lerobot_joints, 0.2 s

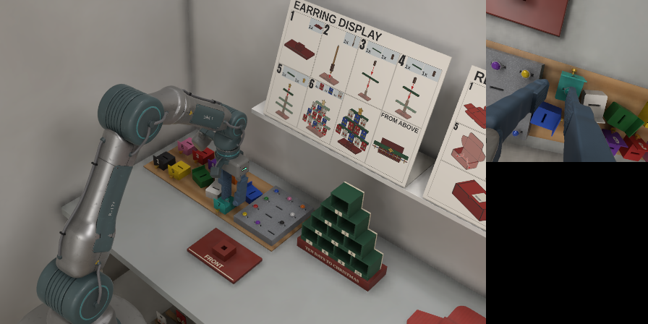R joints -7 27 100 1 53 6, 569 64 49, -1 1 -100, -1 100 1, 32. Torso joints 27. Base. Camera -416 -935 1277, 57 54 -62, 69 -72 0
{"j1.pos": -6.5, "j2.pos": 27.5, "j3.pos": 99.9, "j4.pos": 0.7, "j5.pos": 53.1, "j6.pos": 5.6, "grip.pos": 36, "t1.pos": 26.5, "forward.pos": 0.0, "left.pos": 0.0, "turn_left.pos": 0.0}

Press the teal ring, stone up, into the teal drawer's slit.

{"j1.pos": -6.7, "j2.pos": 27.6, "j3.pos": 100.5, "j4.pos": 0.7, "j5.pos": 52.2, "j6.pos": 5.7, "grip.pos": 36, "t1.pos": 26.2, "forward.pos": 0.0, "left.pos": -0.1, "turn_left.pos": 0.0}
